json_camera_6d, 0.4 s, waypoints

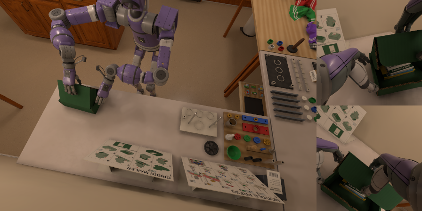R -507 -108 951, -6 47 88, -12 87 -48, 60, tips 16 9 124, 21 84 125, 4 83 125, -13 81 121. L -393 -63 1016, -49 30 82, 13 -90 41, 79, tips 16 0 124, 21 -93 126, 4 -94 125, -12 -94 121. Base. Camera 1826, 5 -41 -91
{"right": {"position": [-0.507, -0.108, 0.951], "rotation": [0.991, 0.135, -0.006, -0.122, 0.871, -0.476], "gripper": 0.060, "thumb": [0.016, 0.009, 0.124], "index": [0.021, 0.084, 0.125], "middle": [0.004, 0.083, 0.125], "ring": [-0.013, 0.081, 0.121]}, "left": {"position": [-0.393, -0.063, 1.016], "rotation": [-0.865, -0.303, -0.400, 0.128, -0.905, 0.406], "gripper": 0.079, "thumb": [0.016, 0.000, 0.124], "index": [0.021, -0.093, 0.126], "middle": [0.004, -0.094, 0.125], "ring": [-0.012, -0.094, 0.121]}, "base": [0.000, 0.000, 0.000]}

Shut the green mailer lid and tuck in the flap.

{"right": {"position": [-0.509, -0.106, 0.954], "rotation": [0.991, 0.136, -0.005, -0.122, 0.876, -0.467], "gripper": 0.042, "thumb": [0.015, 0.017, 0.124], "index": [0.021, 0.079, 0.125], "middle": [0.004, 0.079, 0.125], "ring": [-0.013, 0.078, 0.121]}, "left": {"position": [-0.394, -0.061, 1.021], "rotation": [-0.869, -0.302, -0.393, 0.124, -0.900, 0.417], "gripper": 0.077, "thumb": [0.012, -0.002, 0.125], "index": [0.021, -0.093, 0.125], "middle": [0.004, -0.094, 0.125], "ring": [-0.012, -0.094, 0.121]}, "base": [0.000, 0.000, 0.000]}
